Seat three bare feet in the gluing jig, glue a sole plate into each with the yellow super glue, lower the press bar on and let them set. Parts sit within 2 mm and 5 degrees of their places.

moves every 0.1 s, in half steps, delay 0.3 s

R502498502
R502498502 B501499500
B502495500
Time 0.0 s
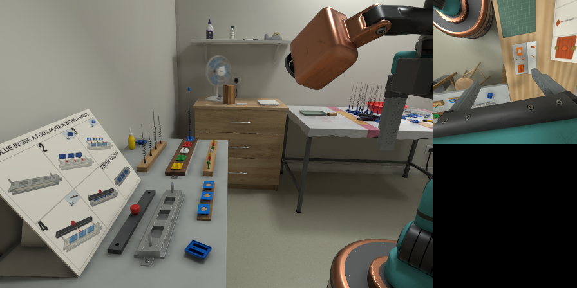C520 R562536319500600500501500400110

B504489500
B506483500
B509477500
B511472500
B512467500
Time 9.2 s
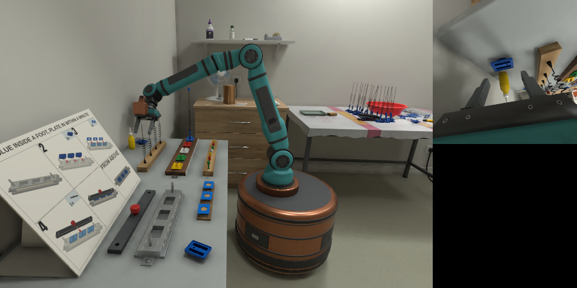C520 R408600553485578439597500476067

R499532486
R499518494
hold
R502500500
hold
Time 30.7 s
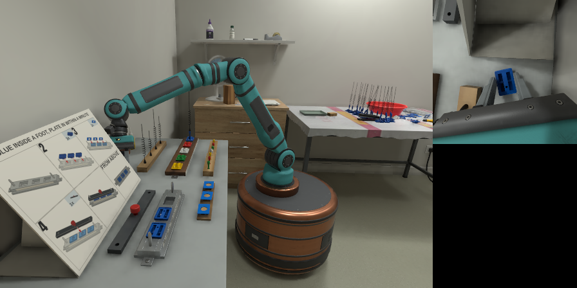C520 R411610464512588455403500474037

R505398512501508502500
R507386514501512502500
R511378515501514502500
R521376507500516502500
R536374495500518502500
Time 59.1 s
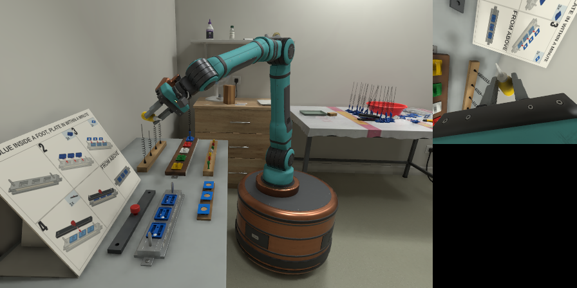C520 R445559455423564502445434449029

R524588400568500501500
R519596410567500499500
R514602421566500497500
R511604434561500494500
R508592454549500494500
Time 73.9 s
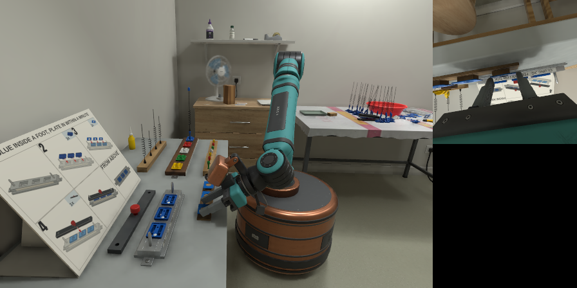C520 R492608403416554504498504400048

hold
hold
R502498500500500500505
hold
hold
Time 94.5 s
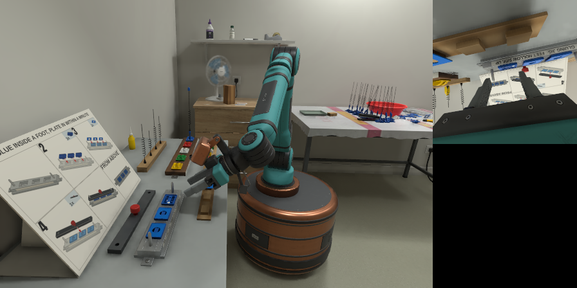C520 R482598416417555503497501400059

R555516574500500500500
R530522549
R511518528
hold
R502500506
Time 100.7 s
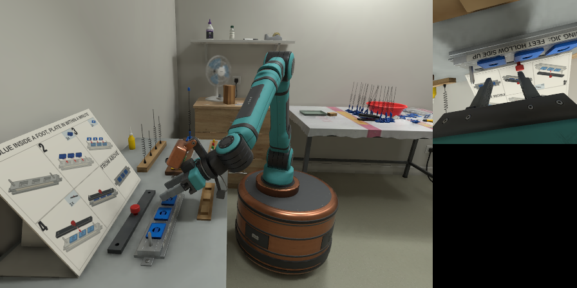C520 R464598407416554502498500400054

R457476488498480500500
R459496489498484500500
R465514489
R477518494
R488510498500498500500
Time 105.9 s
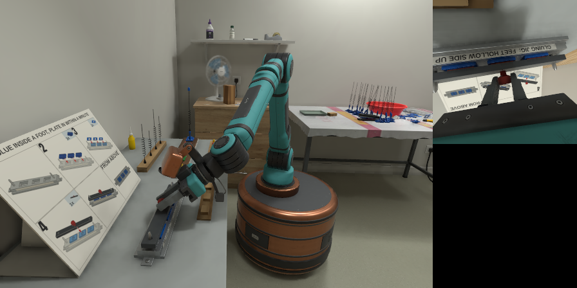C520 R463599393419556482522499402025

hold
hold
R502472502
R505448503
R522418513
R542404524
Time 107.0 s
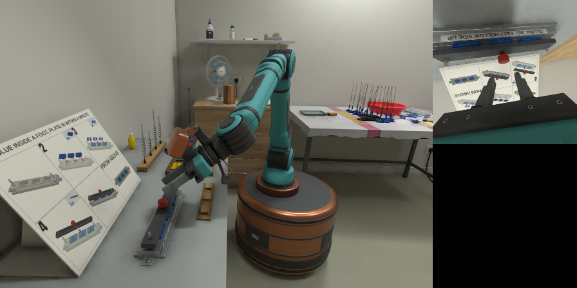C520 R468585396419556482522499402041

R516478510
hold
hold
hold
hold
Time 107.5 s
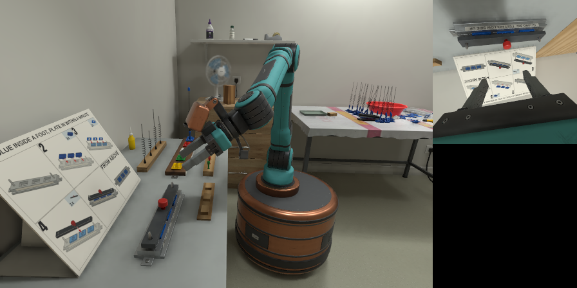C520 R479572402419556482522499402075

hold
hold
hold
hold
hold
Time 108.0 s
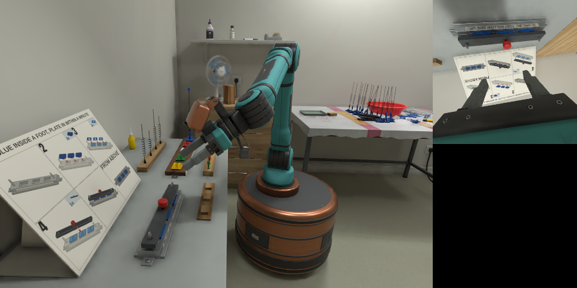C520 R479571402419556482522499402075

hold
hold
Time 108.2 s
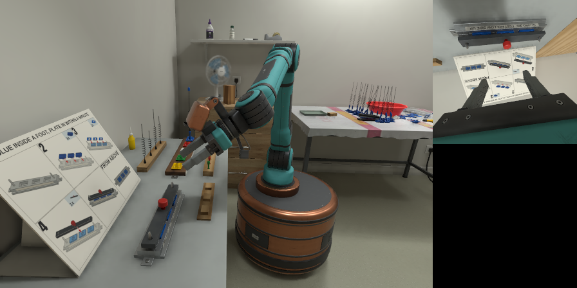C520 R479571402419556482522499402075

hold
hold
hold
hold
hold
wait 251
done
